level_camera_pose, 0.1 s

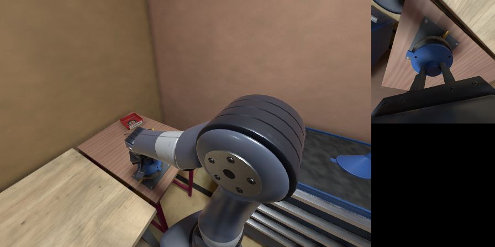R -171 514 353, -11 94 32, -94 0 -34, 38. Base. Camera 612, 0 64 77, 100 0 0
R457628338489594532406500466038 B500500500

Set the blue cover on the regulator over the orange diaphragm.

R457629338489594532406500466032
